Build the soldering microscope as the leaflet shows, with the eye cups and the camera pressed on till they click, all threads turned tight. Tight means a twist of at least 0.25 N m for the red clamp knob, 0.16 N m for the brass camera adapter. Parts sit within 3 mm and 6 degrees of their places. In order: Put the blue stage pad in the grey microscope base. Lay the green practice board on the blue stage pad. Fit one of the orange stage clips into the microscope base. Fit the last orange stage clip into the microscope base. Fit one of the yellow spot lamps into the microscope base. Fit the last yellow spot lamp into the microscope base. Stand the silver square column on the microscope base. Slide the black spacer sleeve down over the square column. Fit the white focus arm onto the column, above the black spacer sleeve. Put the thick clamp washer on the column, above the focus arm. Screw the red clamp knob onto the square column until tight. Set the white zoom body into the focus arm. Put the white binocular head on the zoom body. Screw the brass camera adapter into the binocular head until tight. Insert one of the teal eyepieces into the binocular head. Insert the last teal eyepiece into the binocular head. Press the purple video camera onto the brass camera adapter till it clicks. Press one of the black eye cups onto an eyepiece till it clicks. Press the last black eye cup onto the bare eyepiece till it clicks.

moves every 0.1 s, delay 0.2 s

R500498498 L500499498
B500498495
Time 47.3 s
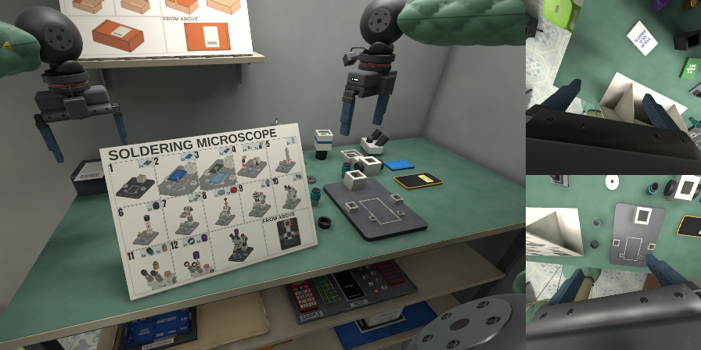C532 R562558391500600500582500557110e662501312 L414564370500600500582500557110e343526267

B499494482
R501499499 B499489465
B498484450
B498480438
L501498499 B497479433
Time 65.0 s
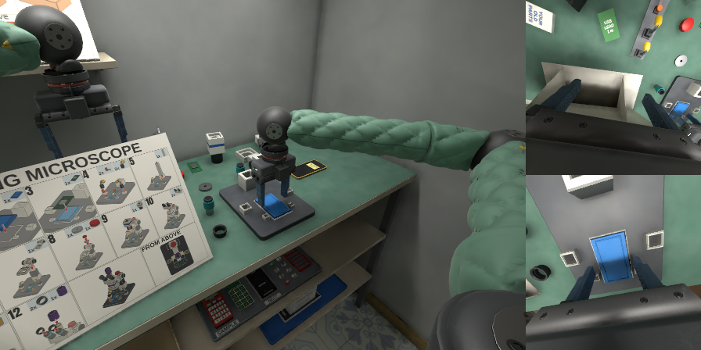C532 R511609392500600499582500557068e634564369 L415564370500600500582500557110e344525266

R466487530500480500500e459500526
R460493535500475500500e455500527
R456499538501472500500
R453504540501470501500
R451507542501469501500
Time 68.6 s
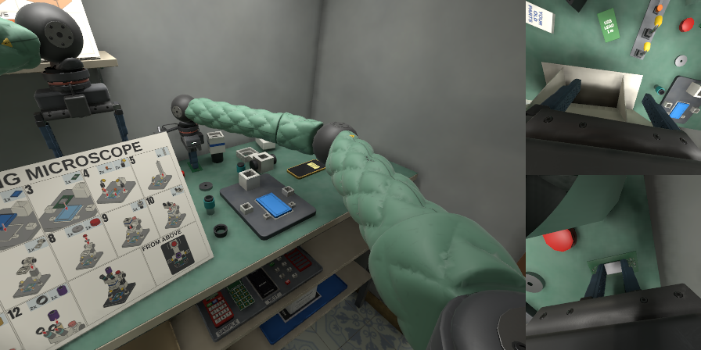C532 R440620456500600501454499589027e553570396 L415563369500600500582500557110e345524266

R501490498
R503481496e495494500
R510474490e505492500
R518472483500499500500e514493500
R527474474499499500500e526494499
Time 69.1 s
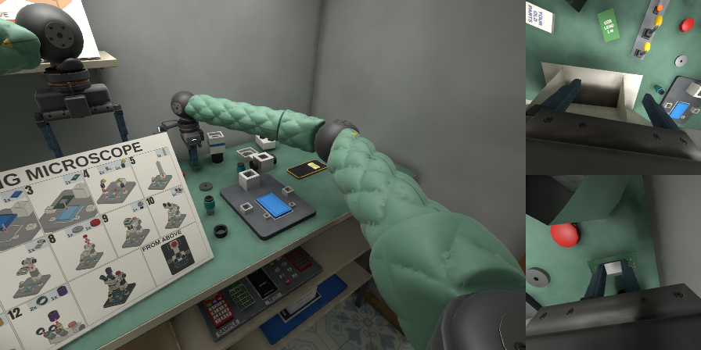C532 R441616455500600501454499589027e554568396 L415564369500600500582500557110e345525265

R534478468499498500500
R539484465499498500500
R540486463499498500500
R540489462499498500500
R540490462499498500500e539500491
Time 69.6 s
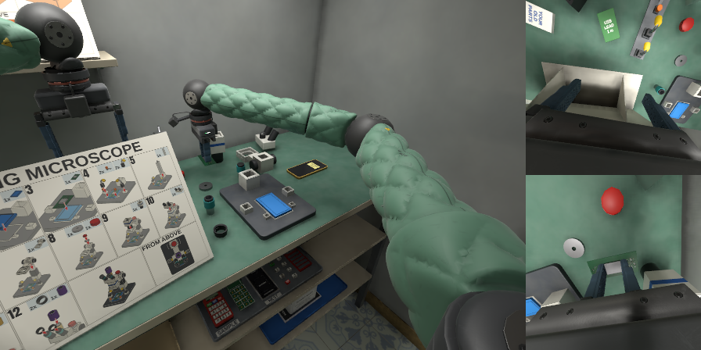C532 R458605440500600501451499587027e573564395 L415563370500600500582500557110e345524266

R540490463499498500500e540499489
R540489463499498500500e539497488
R540490462499498499500
R540490462499498499500
R539490463499498500500
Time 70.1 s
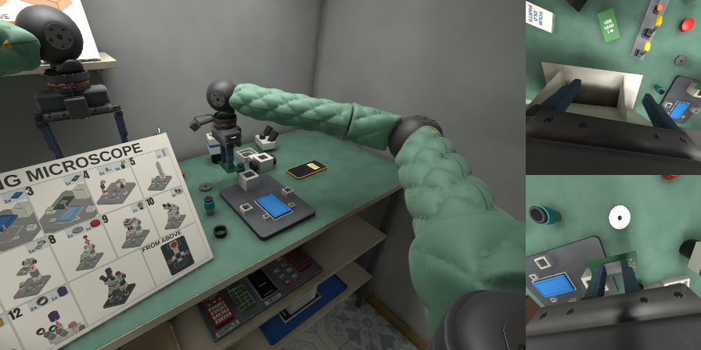C532 R477601423499600501448499586027e598563389 L415564370500600500582500557110e344525266

R540492462499498500500
R540496462499497500500e537500480
R539501464e536497479
R534508468499498500500
R528515473
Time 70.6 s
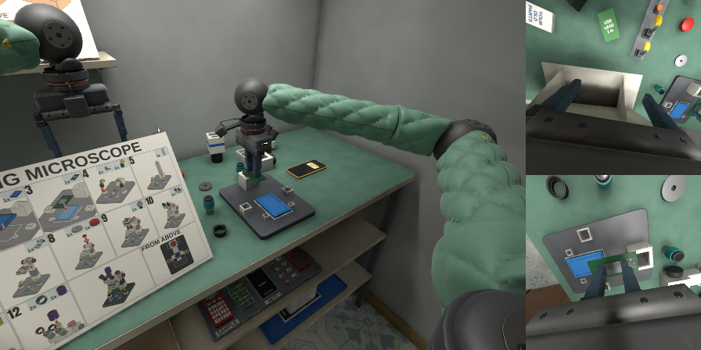C532 R499598403499600500445499583027e620563379 L415563370500600500582500557110e344525266

R519520482
R512523488
R506520493
R502514496
R501506498
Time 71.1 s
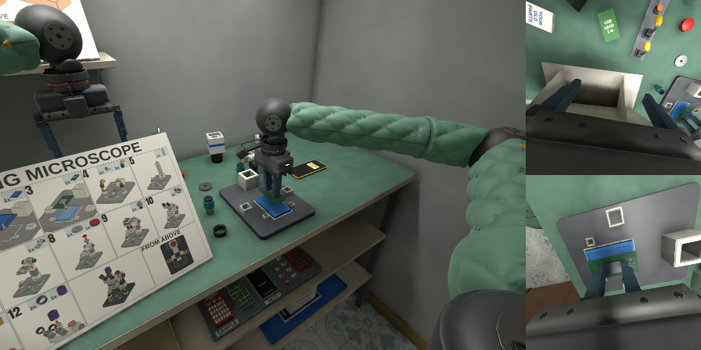C532 R510606393500600499443500583027e634563369 L415563370500600500582500557110e344525266

hold
hold
hold
R499499498
R499501498501500499500
R499503498
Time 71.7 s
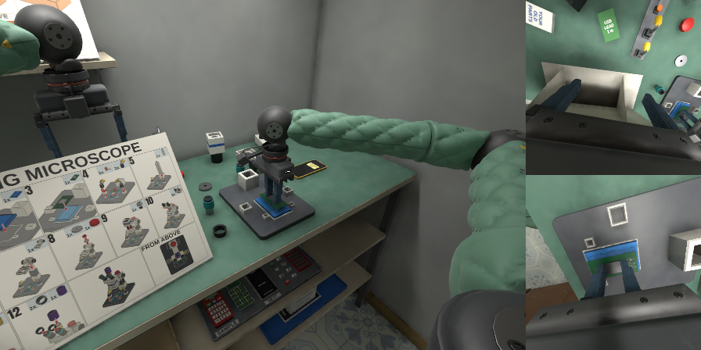C532 R511611392500600499444500583027e635564368 L415563370500600500582500557110e344525266

R499504498
R499504498
R500504498
R500503499
hold
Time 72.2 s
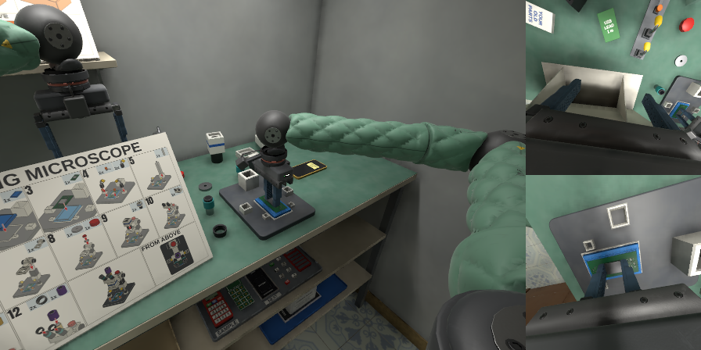C532 R511613392500600500444500583027e634565369 L415563370500600500582500557110e344525266

hold
R499499499500500500510
hold
hold
R500499498
R500497498
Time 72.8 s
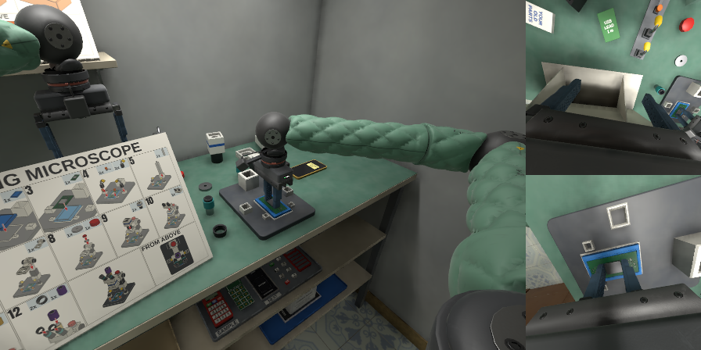C532 R511614392500600500444500583037e634565369 L415563370500600500582500557110e344525266

R499491499501503500500
R494483501502508501500
R480477506503516502500
R465477512504522503491
R451480519504527504500e454498530
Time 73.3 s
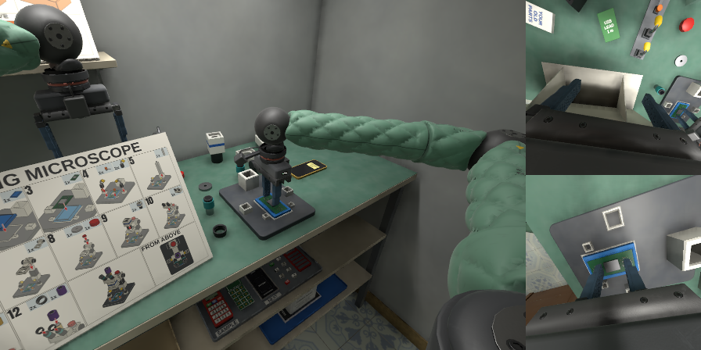C532 R509610392499600502450498587037e634565369 L415563370500600500582500557110e344525266

R443484523504529505500e446498532
R439487525504529505500
R439490525503530505500
R439490526503530506500
R441492524503529507500
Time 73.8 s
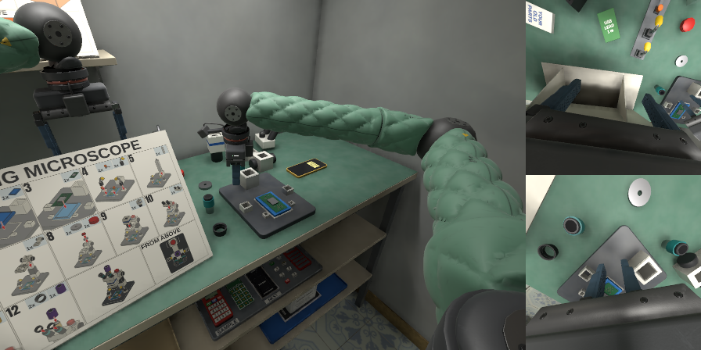C532 R482601404495599510499490600028e612563383 L415562370500600500582500557110e344524266

R440493524502529507500e442501518
R438495525502529507500
R438496526502527507500
R439499525502526508500
R440501523502525508500
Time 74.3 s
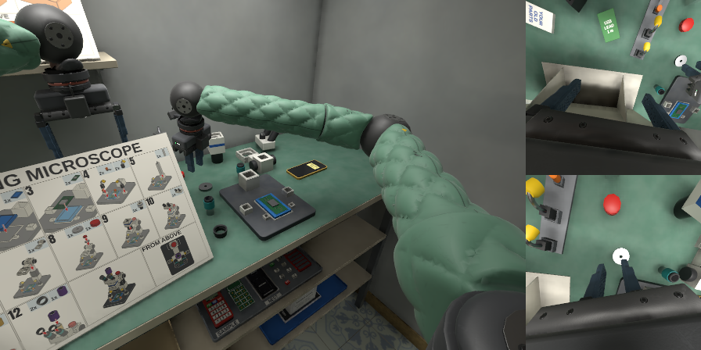C532 R450599418491598517551490585028e582564394 L415563370500600500582500557110e345525266

R438505521503525509500e440507504
R441510512503522508500
R447514502503518508500
R461517490503511506500
R475515482503505504500
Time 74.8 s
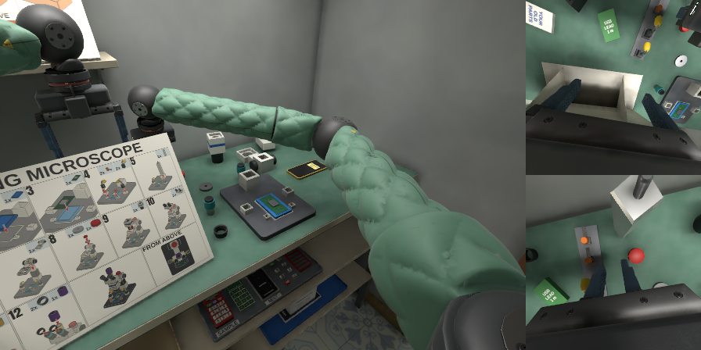C532 R418602428486596524583498555028e552566397 L415564370500600500582500557110e345525266

R486511480503501502500
R494506485502498501500e492506499
R498502491e496503499
hold
hold
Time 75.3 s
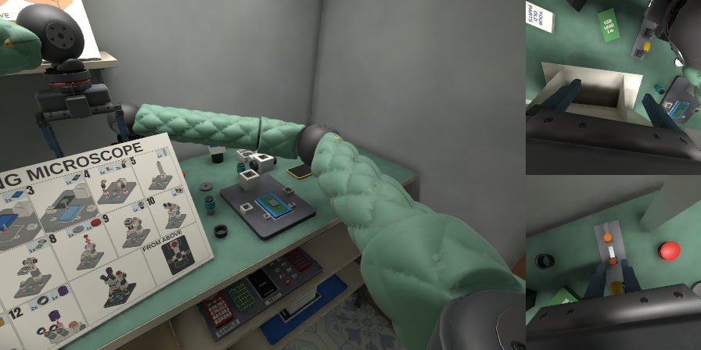C532 R408609421483594529586500550028e543571396 L416564370500600500582500557110e345524266

R500499499501500500500
hold
hold
R500503500
R499508502499501500500
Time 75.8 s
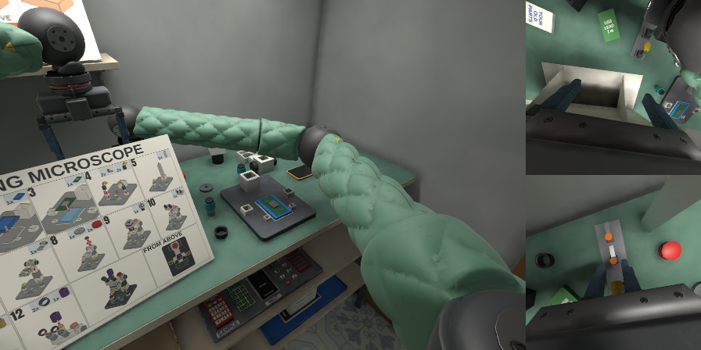C532 R408610420483594530586500550028e543572396 L416565370500600500582500557110e345525266

R498510503
R497509503500501500500
R498508502
R499504500
R500501499
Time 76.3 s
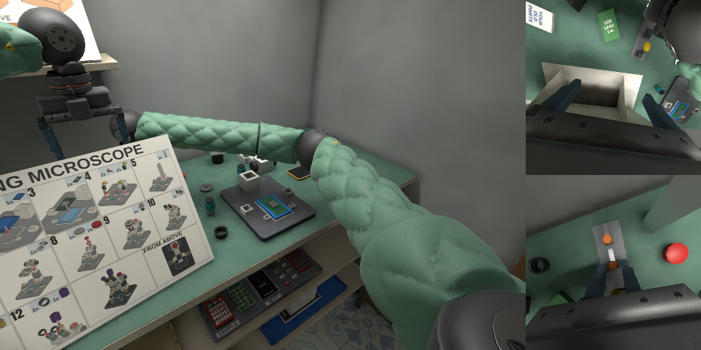C532 R407615422483594529587500549028e542574396 L416565370500600500582500557110e345525266

hold
R500498499500500500480
hold
hold
hold
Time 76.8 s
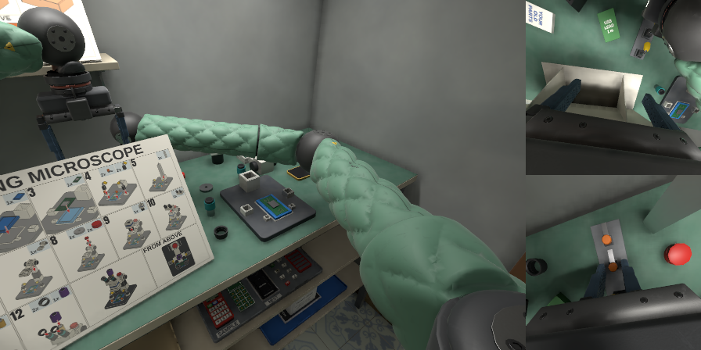C532 R407616422483594529587500549028e542575396 L416565370500600500582500557110e345525266

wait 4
R500492499
R500486499
R501483499499503500500
R503484500499507500500
R510483504498512501500
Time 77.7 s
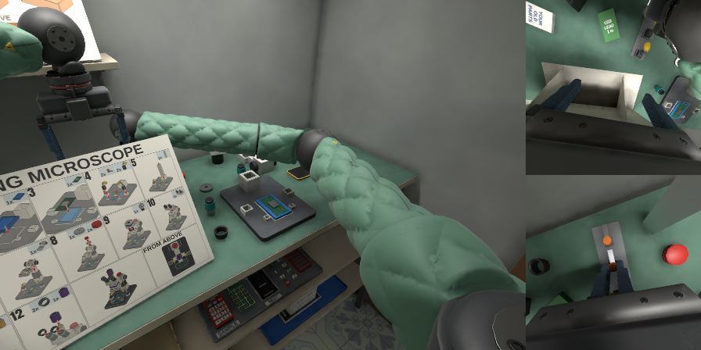C532 R407613423483594529587500549013e542574396 L416565370500600500582500557110e345525266

R519481508497516501500e503493501
R532481509497518500500
R541480507497519500500
R550483500497518500500
R554485493498517499500
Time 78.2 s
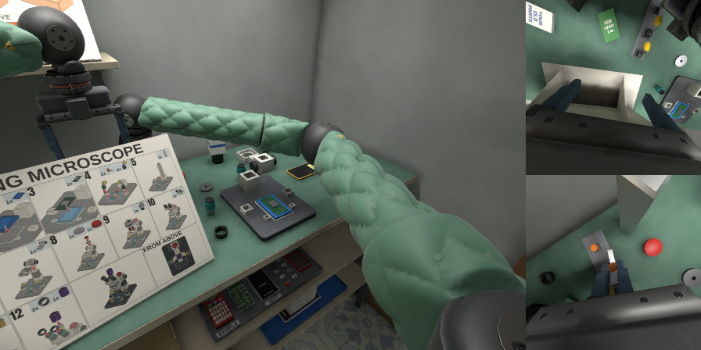C532 R413605425488595529595503531013e546569396 L416564370500600500582500557110e345525266

R555488487498516498500e538499498
R555490483498516498500e538499497
R554492480498516498500e537500496
R554496478498516498500e536502495
R553496477499517498500e538502493
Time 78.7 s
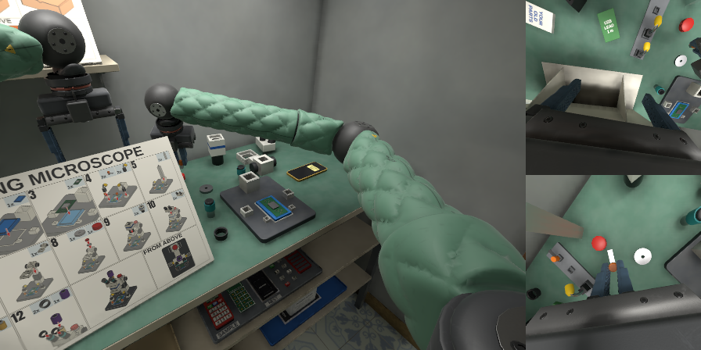C532 R443599422498596527600503497013e568569396 L415565370500600500582500557110e345525266

R553499475499517498500e537494492
R551500473500517498500e539486490
R551503469500517498500e538495489
R548502466500518498500e535490488 Le502501505
R546507463500518498500e533490489
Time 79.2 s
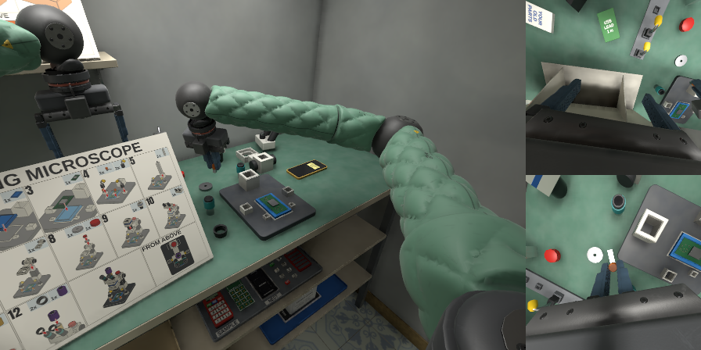C532 R471597410509596525594500466013e591564391 L415564370500600500582500557110e344525266

R542506461501518498500e529493489
R540508458501518498500e526500489
R537511458502519498500
R533513463502519498500
R524514472502517498500
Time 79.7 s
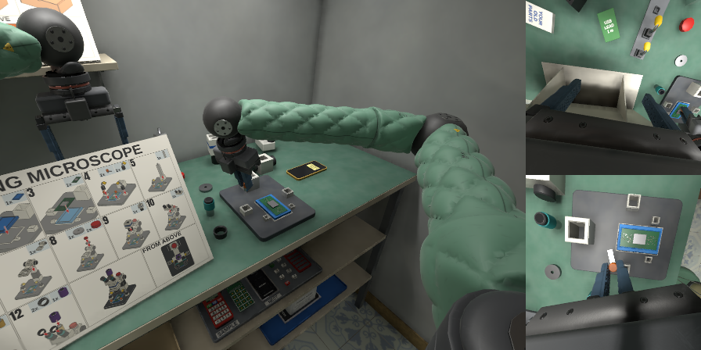C532 R495601392519596522578499438013e609561384 L415565370500600500582500557110e344525266

R515513481502513498500
R508511489502510498500
R503507495501506499500
R500503498500503500500
hold
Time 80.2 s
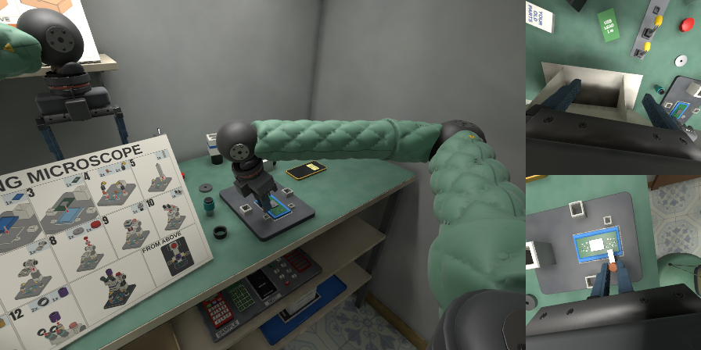C532 R506608380528594520559500419013e616564381 L415565370500600500582500557110e344525266

hold
hold
R500500498
R500502498
R499503499
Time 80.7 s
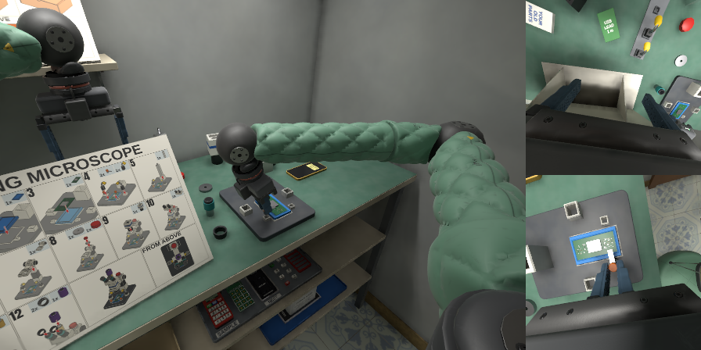C532 R507609379528594519556500417013e616564381 L415565370500600500582500557110e344525266

R499503499
R500503499
R500504499
R500503498
R499504498
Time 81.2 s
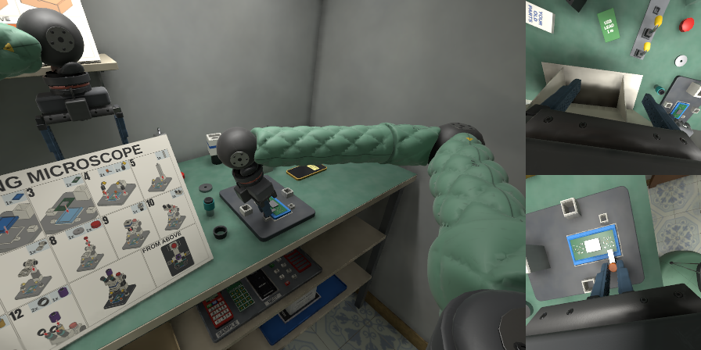C532 R507612379528594519556500417013e616565381 L415565370500600500582500557110e344525266

R499503498
hold
R500498498500500501500
hold
hold
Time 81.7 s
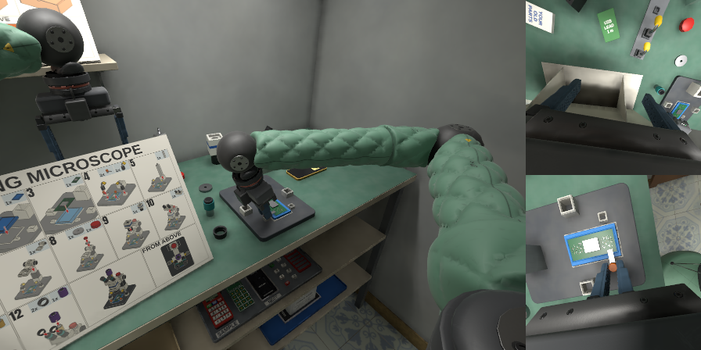C532 R507614379529594519556500417013e616566381 L415565370500600500582500557110e344525266

R499498498500500500511
hold
hold
hold
R499494498
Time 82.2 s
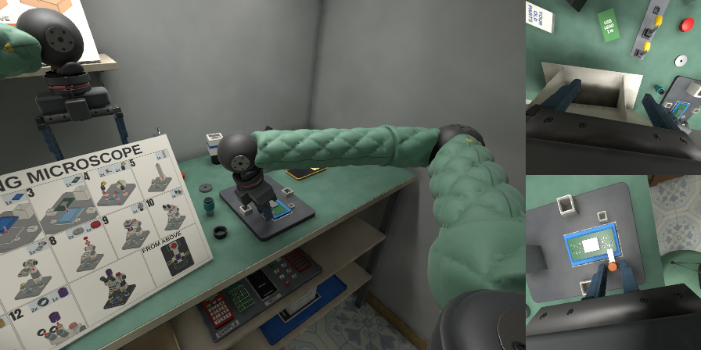C532 R506614379528594519556500417024e616566381 L415565370500600500582500557110e344525266

R496486497
R492478499e488487507 Le502504505
R487473506500499500500e485475508 Le502504505
R483474518499497500504e484475508 Le502504505
R479479533499493501500e482486508
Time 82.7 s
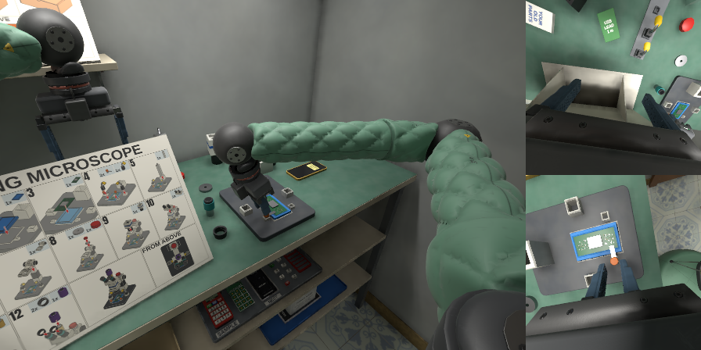C532 R504608379528594519557500418024e614563382 L415565370500600500582500557110e344525266

R477487544498488501500e483495508 Le502504505
R478494549498484502500e486499506
R479498550498481502500e486503506
R478497551498480502500e484503507
R477498548498480502500e481502508
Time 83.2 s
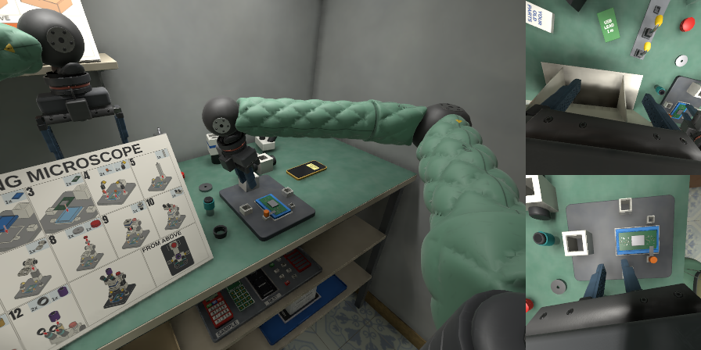C532 R493600400522595521571499430028e607554385 L415564370500600500582500557110e344525266

R475500547499480502500e480502508
R472498544500480502500
R469498542500480502500
R463498535500481502500
R458499528501481501500
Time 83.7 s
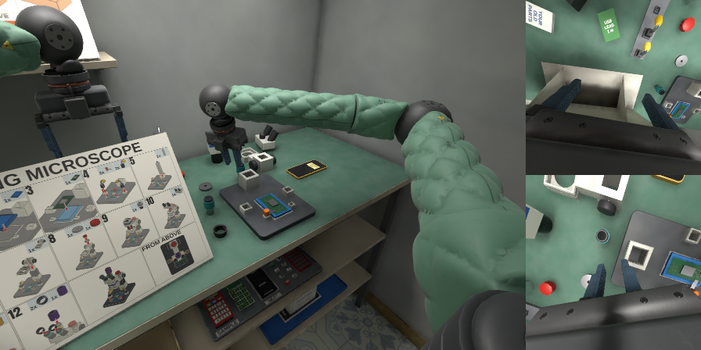C532 R480599425511597523592499460028e599554388 L415564370500600500582500557110e344525266

R453499521502481501500e457502512
R452498514502482501500e459499510
R452498506502482501500
R449499499502481501500
R447499493502481502500
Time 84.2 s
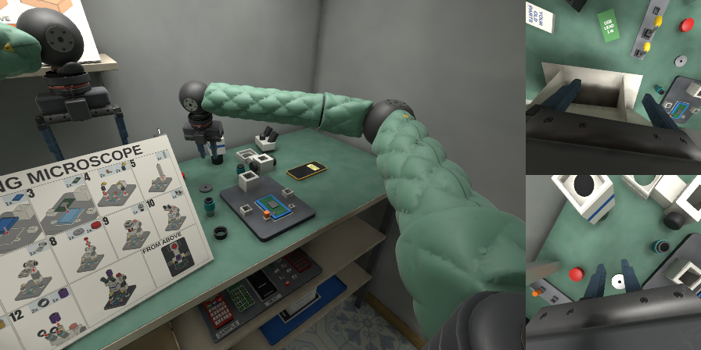C532 R457600438501597526600501493028e581555393 L415565370500600500582500557110e344525266

R446498489502481502500e457502505
R445497487503480501500
R445497486504480501500
R446500486504482501500
R445503487504483501500e450506500
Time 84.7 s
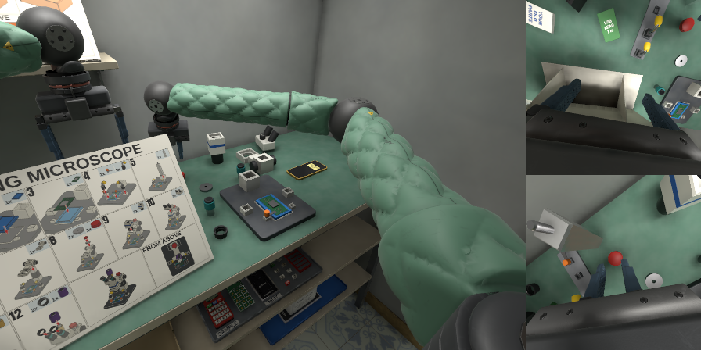C532 R432600434491596528597502525028e561554396 L415564370500600500582500557110e345525266

R450508491503487500500e454505498
R460515496502492500500
R474518499501496501500
R487514501
R496509501
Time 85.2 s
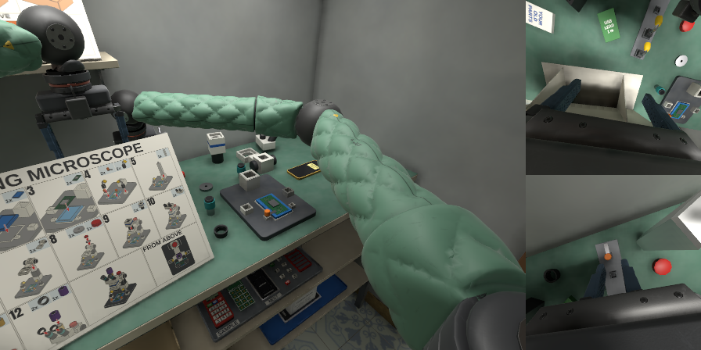C532 R405605430483594529587500549028e541556396 L416564370500600500582500557110e345525266

R499503500
hold
hold
hold
R499504499500500499500
R498508500
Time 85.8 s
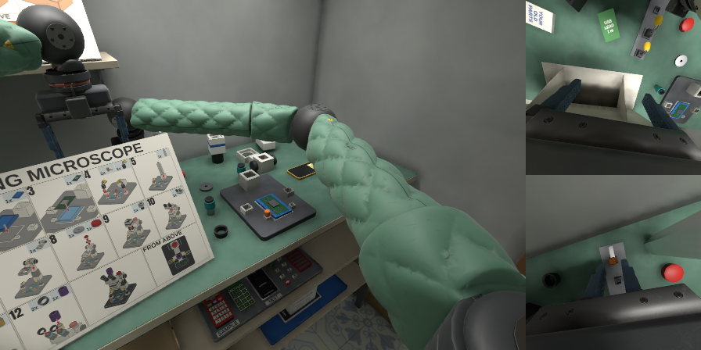C532 R403609431482594529587501550028e538558396 L416564370500600500582500557110e345525266

R498511501501500499500
R498510503
R498508502
R499504501
R500501499
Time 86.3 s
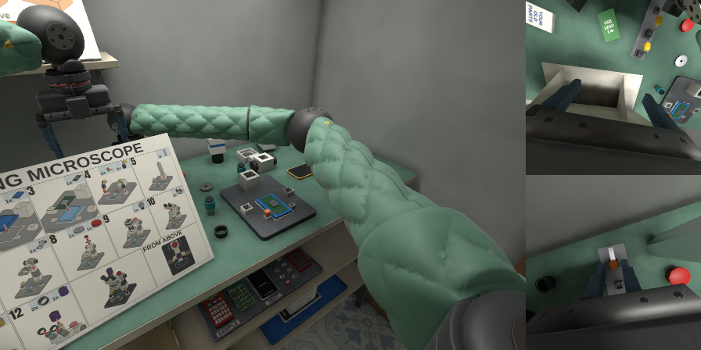C532 R402613432484594530587499550028e536561396 L416564370500600500582500557110e345525266

hold
R500498498500500500480
R500498499
hold
hold
hold
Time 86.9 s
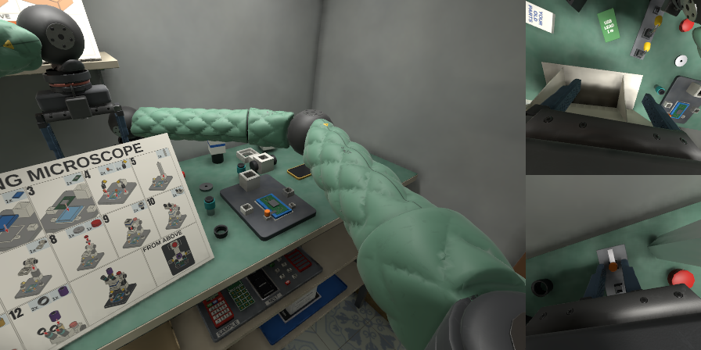C532 R402615432483594530587499550028e536562396 L416564370500600500582500557110e345525266

hold
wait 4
R500492499
R500486498500499500500e492495500
R500483497500495499500
R502483496501489497500
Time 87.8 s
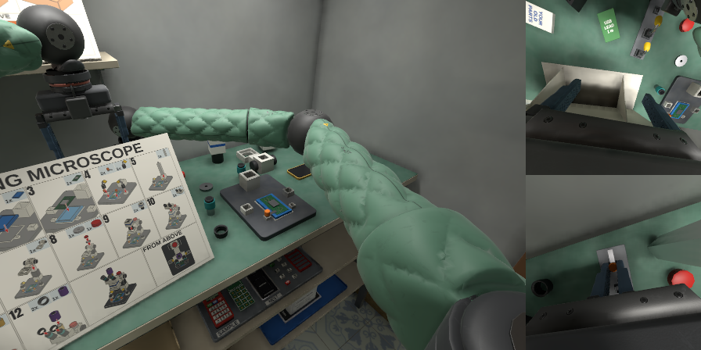C532 R402614432483594530587499550013e536561396 L416564370500600500582500557110e345525266

R507480493501480495500
R515475489501473493500
R531474486500470494500
R546478484499473495500e542493502
R557484485497479497500
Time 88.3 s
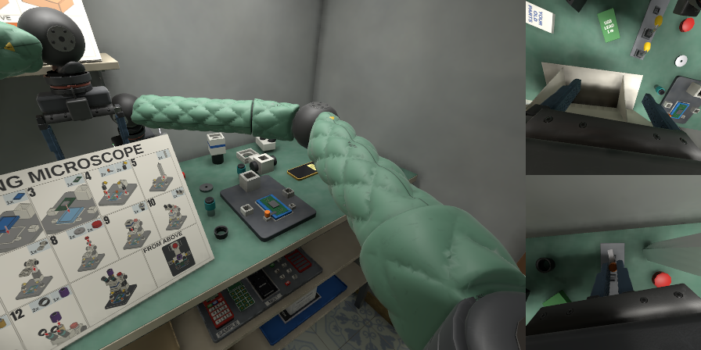C532 R405605430482595526570493571013e540556396 L416565370500600500582500557110e345525266

R561488484496484498500
R561495481495487499500
R560498478495488499500e556506493
R562500477496488499500
R562500477497487500500
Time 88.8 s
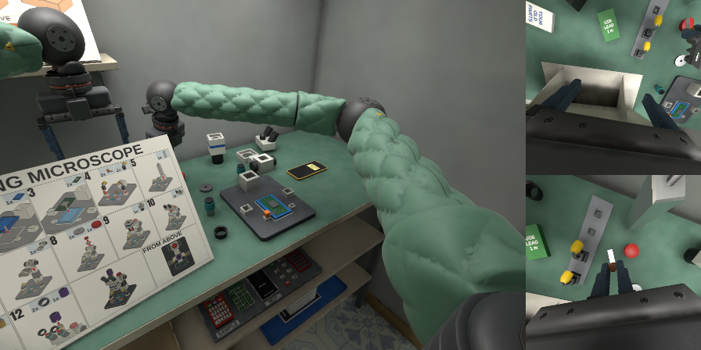C532 R429598423479596516541493591013e569555396 L416564370500600500582500557110e345525266

R562503477497486500500
R561504478497486500500
R560504478497485500500e553505479
R560504478498484500500
R561503479498484501500
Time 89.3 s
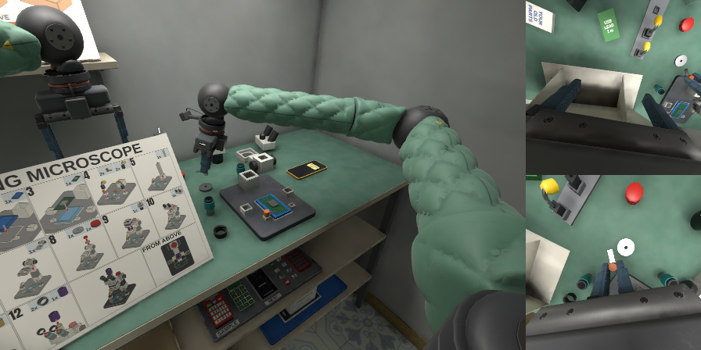C532 R464599411476597505515499599013e602558387 L415564370500600500582500557110e344525266

R561504479498483501500
R562503480499482502500
R561504481499481502500
R559504483499480502500
R555506484499480503500
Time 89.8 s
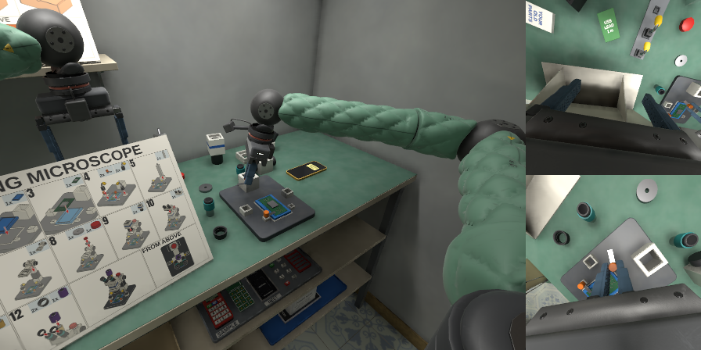C532 R496602400474596494484501599013e632561370 L415565370500600500582500557110e344526266

R544508486499481503500
R533511489499483503500
R520512493499487503500
R509510496500491502500
R503505498500495501500
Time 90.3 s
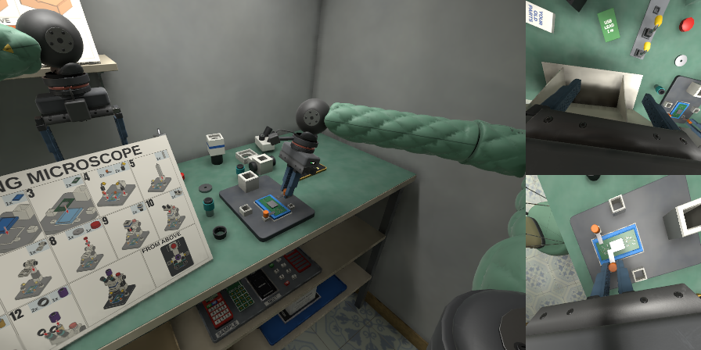C532 R522607393472595483451501587013e653561352 L414565370500600500582500557110e343526266

hold
hold
hold
R500500499
R500502498501500499500
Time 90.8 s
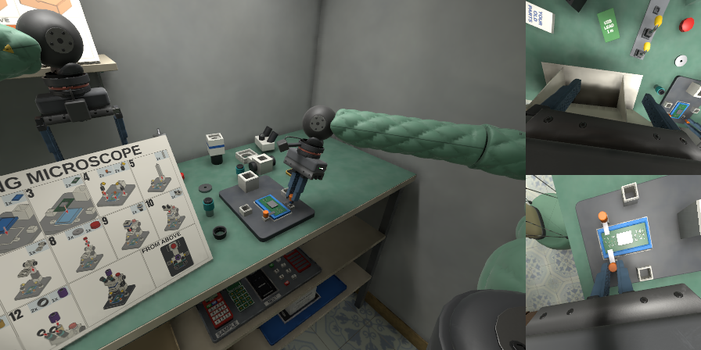C532 R524610392471594480444500583013e655561349 L414565370500600500582500557110e343526266

R500503498
R499503499
R499503499
R500503499
R500503498
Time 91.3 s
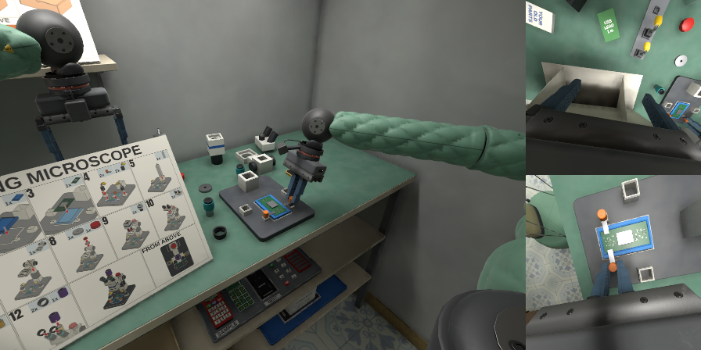C532 R524612392472594481444500583013e655561350 L414565370500600500582500557110e343526266

R501504499
R500504499
hold
hold
R500499499500500500511
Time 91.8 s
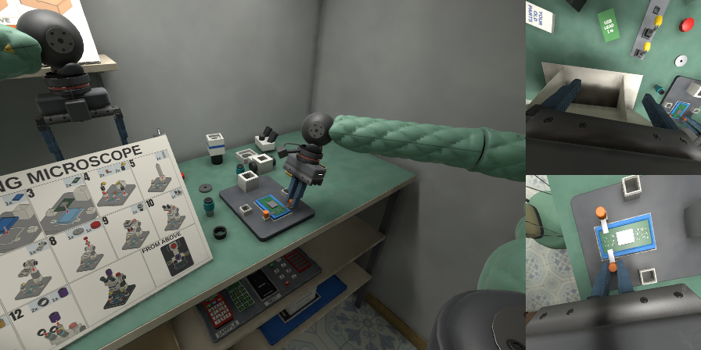C532 R524614392472594481444500583013e655562350 L414565370500600500582500557110e343526266

hold
hold
hold
R500496499 L500497498
R502489500 L500490497
R503482502501498500500 L501481496
